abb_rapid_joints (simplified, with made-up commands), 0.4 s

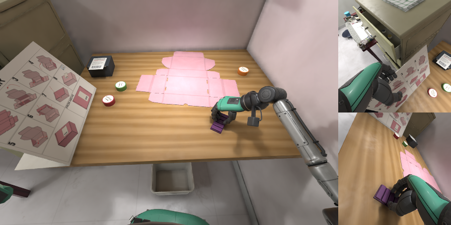R joints 30 28 -24 91 59 -73 -46, 519 -141 27, 7 -2 -100, 40 92 1, 22, tips 15 26 124, 21 66 126, 4 60 124, -12 58 122, -28 59 109. L joints 47 114 -32 103 95 -79 94, 394 547 340, 31 -39 -87, -10 -92 38, 40, tips 15 -19 124, 21 -74 125, 4 -74 125, -12 -74 121, -28 -77 109. Torso joints 279. Base. Head 8 45. Camera 117 12 529, 63 10 -77, 15 -99 -1
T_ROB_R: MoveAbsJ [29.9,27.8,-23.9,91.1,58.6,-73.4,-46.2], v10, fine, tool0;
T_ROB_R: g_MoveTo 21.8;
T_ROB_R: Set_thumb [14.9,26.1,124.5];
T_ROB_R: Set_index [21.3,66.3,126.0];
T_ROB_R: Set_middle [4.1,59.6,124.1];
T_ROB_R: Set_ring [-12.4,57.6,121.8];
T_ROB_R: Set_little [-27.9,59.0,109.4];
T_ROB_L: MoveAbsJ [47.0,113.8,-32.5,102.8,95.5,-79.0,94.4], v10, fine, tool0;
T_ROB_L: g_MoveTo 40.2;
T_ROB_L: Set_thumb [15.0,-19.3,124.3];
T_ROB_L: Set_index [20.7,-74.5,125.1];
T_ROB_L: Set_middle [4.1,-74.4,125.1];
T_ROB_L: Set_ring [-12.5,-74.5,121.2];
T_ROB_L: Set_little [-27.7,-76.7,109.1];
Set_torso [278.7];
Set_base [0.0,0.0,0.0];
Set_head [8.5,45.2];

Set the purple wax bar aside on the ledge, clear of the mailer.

T_ROB_R: MoveAbsJ [29.8,27.8,-24.3,90.6,58.2,-73.4,-46.4], v10, fine, tool0;
T_ROB_R: g_MoveTo 6.6;
T_ROB_R: Set_thumb [15.8,40.7,120.8];
T_ROB_R: Set_index [21.0,54.2,122.9];
T_ROB_R: Set_middle [4.1,59.1,123.9];
T_ROB_R: Set_ring [-12.4,57.8,121.8];
T_ROB_R: Set_little [-27.8,58.9,109.4];
T_ROB_L: MoveAbsJ [46.5,113.2,-31.8,102.4,95.3,-79.3,94.5], v10, fine, tool0;
T_ROB_L: g_MoveTo 40.3;
T_ROB_L: Set_thumb [15.2,-19.2,124.3];
T_ROB_L: Set_index [20.7,-74.6,125.1];
T_ROB_L: Set_middle [3.9,-74.8,125.3];
T_ROB_L: Set_ring [-12.5,-74.6,121.1];
T_ROB_L: Set_little [-27.9,-76.8,109.6];
Set_base [0.1,0.1,0.0];
Set_head [8.4,45.1];
